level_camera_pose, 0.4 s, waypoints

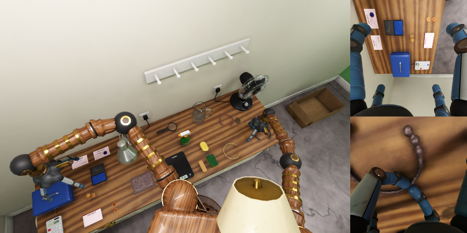R 686 1458 668, 0 100 0, -80 0 60, 2, tips 0 -10 161, 140 0 162, 0 11 161, -140 0 162. L -595 980 172, 0 100 0, 93 0 -36, 195, tips 0 110 179, 110 0 179, 0 -110 179, -110 0 179. Camera 2357, -1 88 48, 100 1 0
R672865417500600500420500560002t500500500i500500500m500500500r500500500 L351745293500600500593500464195t500500500i500500500m500500500r500500500

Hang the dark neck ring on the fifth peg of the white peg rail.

R672859416488599509421485560000t500502499i492500507m500497499r508500506
